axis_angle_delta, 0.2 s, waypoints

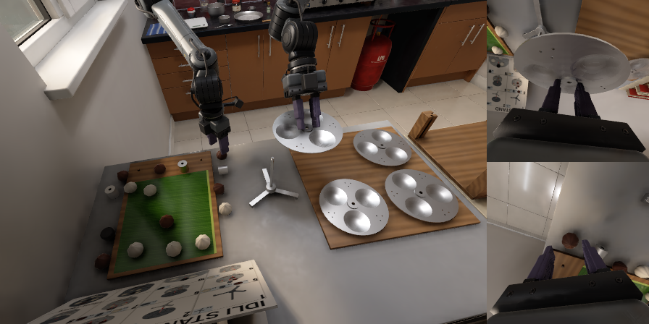R 174 -142 54, 0 0 -100, 87 50 0, 54. L 322 89 208, 64 -3 -77, 5 100 0, 29. Base. Camera 755 -148 587, -67 10 -74, 20 98 -5

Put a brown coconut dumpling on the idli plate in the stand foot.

right position: 0.0 0.0 0.0
left position: 1.9 -5.0 0.3; rotation: 0.00 0.00 -1.00 12.5; gripper: 1.6
base: 0.0 0.0 0.0
